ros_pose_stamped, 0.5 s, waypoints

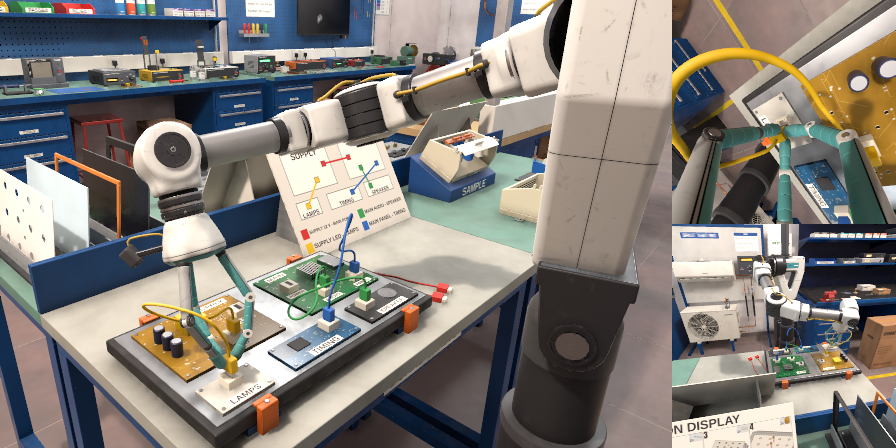R 426 94 934, -37 13 -92, 14 -97 -20, 7, tips 0 -12 199, 6 3 197, -9 7 199. Base. Camera 35 580 1377, 39 -84 -37, -90 -43 2
pose: {position: {x: 0.4264, y: 0.0940, z: 0.9339}, orientation: {x: -0.976, y: -0.088, z: 0.180, w: 0.085}}
gripper: {position: 0.0071}
thumb: {thumb_x: 0.0000, thumb_y: -0.0116, thumb_z: 0.1987}
index: {index_x: 0.0060, index_y: 0.0031, index_z: 0.1975}
middle: {middle_x: -0.0092, middle_y: 0.0070, middle_z: 0.1986}
base: {forward: 0.0000, left: 0.0000, turn_left: 0.000}

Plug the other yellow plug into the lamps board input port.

pose: {position: {x: 0.4250, y: 0.0947, z: 0.9320}, orientation: {x: -0.980, y: -0.089, z: 0.162, w: 0.077}}
gripper: {position: 0.0000}
thumb: {thumb_x: 0.0000, thumb_y: -0.0021, thumb_z: 0.1957}
index: {index_x: -0.0025, index_y: -0.0014, index_z: 0.1945}
middle: {middle_x: 0.0013, middle_y: -0.0010, middle_z: 0.1946}
